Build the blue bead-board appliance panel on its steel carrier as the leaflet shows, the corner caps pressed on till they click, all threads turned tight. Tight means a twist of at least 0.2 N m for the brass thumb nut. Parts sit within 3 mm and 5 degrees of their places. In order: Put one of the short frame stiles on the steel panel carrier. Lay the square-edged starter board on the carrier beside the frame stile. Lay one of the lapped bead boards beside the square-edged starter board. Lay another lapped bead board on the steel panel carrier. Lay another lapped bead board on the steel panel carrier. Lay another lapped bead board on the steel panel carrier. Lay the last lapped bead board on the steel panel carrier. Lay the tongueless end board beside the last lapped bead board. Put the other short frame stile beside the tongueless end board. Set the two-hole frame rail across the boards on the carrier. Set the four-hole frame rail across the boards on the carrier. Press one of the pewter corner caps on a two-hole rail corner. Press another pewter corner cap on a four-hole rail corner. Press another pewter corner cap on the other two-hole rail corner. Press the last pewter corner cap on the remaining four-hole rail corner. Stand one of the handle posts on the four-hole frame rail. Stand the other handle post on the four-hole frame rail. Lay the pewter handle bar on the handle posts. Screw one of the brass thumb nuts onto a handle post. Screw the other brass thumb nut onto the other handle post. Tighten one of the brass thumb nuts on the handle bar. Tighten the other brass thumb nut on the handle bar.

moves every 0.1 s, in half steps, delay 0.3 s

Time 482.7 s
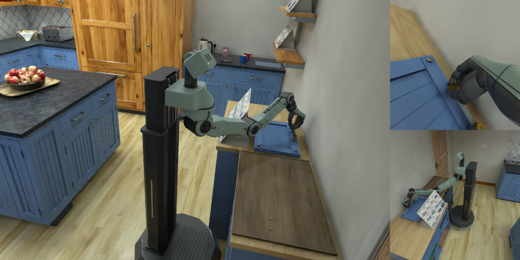C528 R687706662500600500596500529015t515538648i532571649m509574650r487552568e595680601

R498480490500490500500t500499499i500502499m500503500
R495474483498482501500t501494500i500507500m500507500r500499503
R492480464501474502500t503493501i499509501m500507500r500499506
R489494451501466502500r500499506
R488502444500464500500t503497501i499504501r500499507
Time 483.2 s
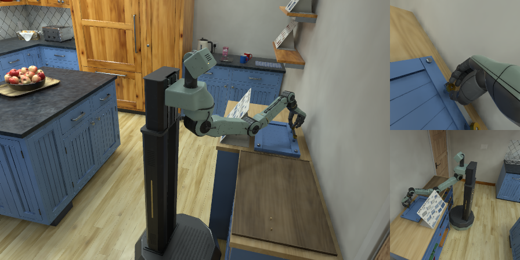C528 R687703661500600500595500532019t515536647i532573649m509576650r487551568e595679601

R488502449501464502500r500499506
R488502449501464502500r500499505
R490500448501462502500
R488502444499462503500
R489502440499466503500
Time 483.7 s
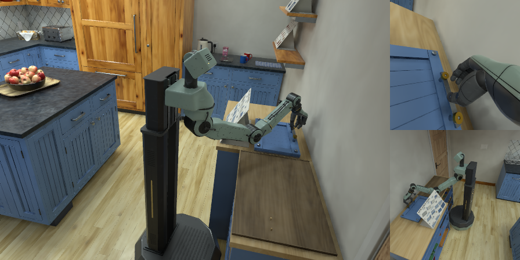C528 R684700648500600500581500558035t519529648i531583650m509583650r487549577e598687591

R489502446501476502500
R489502457501484502500
R493502477
hold
hold
